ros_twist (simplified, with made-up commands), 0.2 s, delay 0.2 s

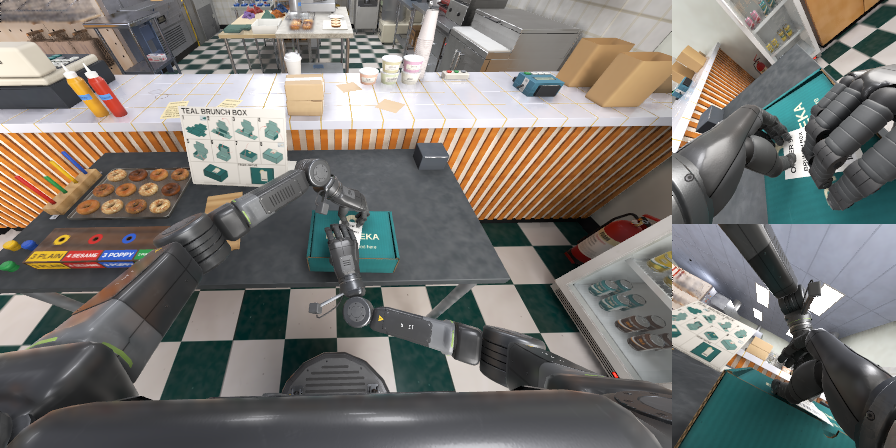R 449 8 119, 88 25 -40, 40 5 91, 28, tips 15 25 124, 21 69 126, 4 68 126, -13 69 121, -28 71 109. L 513 -64 104, 0 -3 -100, -4 100 -3, 20, tips 16 -29 124, 21 -64 125, 4 -64 125, -12 -65 122, -27 -67 109. Base. Head -1 51. Camera 68 -2 657, 62 -1 -78, -2 -100 0

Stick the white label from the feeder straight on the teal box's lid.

right_twist: {linear: {x: -0.003, y: -0.017, z: 0.000}, angular: {x: 0.00, y: 0.00, z: 0.00}}
right_gripper: {position: 0.028}
right_thumb: {thumb_x: 0.000, thumb_y: 0.000, thumb_z: 0.000}
right_index: {index_x: 0.000, index_y: 0.000, index_z: 0.000}
right_middle: {middle_x: 0.000, middle_y: 0.000, middle_z: 0.000}
right_ring: {ring_x: 0.000, ring_y: 0.000, ring_z: 0.000}
right_little: {little_x: 0.000, little_y: 0.000, little_z: 0.000}
left_twist: {linear: {x: 0.000, y: 0.000, z: 0.000}, angular: {x: 0.00, y: 0.00, z: 0.00}}
left_gripper: {position: 0.020}
left_thumb: {thumb_x: 0.000, thumb_y: 0.000, thumb_z: 0.000}
left_index: {index_x: 0.000, index_y: 0.000, index_z: 0.000}
left_middle: {middle_x: 0.000, middle_y: 0.000, middle_z: 0.000}
left_ring: {ring_x: 0.000, ring_y: 0.000, ring_z: 0.000}
left_little: {little_x: 0.000, little_y: 0.000, little_z: 0.000}
cmd_vel: {linear: {x: 0.000, y: 0.000}, angular: {z: 0.00}}
head: {pan: 0.00, tilt: 0.00}
